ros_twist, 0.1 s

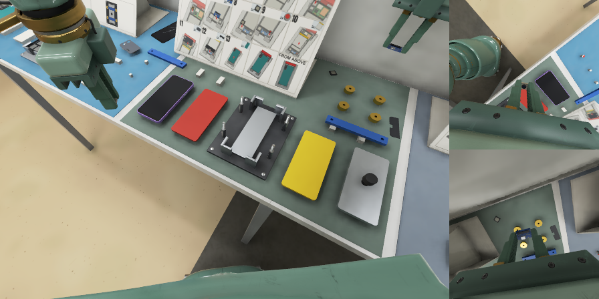R 589 -453 964, 0 -1 -100, -66 -75 1, 29. L 464 166 984, 0 0 -100, 100 3 0, 13. Base. Camera 176 -7 1258, 51 -5 -86, -11 -99 0

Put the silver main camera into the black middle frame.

right_twist: {linear: {x: -0.182, y: 0.119, z: 0.056}, angular: {x: 0.08, y: -0.04, z: 0.49}}
right_gripper: {position: 0.026}
left_twist: {linear: {x: 0.000, y: 0.000, z: 0.000}, angular: {x: 0.00, y: 0.00, z: 0.00}}
left_gripper: {position: 0.010}
cmd_vel: {linear: {x: 0.000, y: 0.000}, angular: {z: 0.00}}
